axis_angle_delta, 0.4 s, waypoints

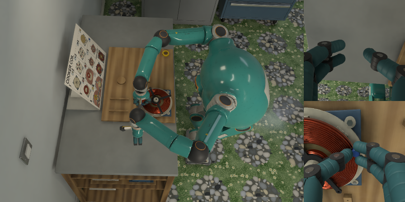R 472 122 66, -5 -9 -99, 100 7 -6, 1, tips 0 -11 145, 12 7 147, -12 8 146. L 471 369 145, -1 0 -100, 12 -99 0, 26, tips 0 22 145, 12 -21 146, -12 -21 146. Base. Camera 410 985 1552, 0 -51 -86, -100 -8 4

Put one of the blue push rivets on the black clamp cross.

right position: 0.0 0.0 -0.2; rotation: -0.10 -0.95 0.31 0.1; gripper: 0.0; thumb: 0.0 0.6 -0.2; index: 0.0 -0.4 -0.2; middle: 0.0 -0.5 -0.2
left gripper: 2.5; thumb: 0.0 0.0 0.0; index: 0.0 0.0 0.0; middle: 0.0 0.0 0.0
base: 0.0 0.0 0.0
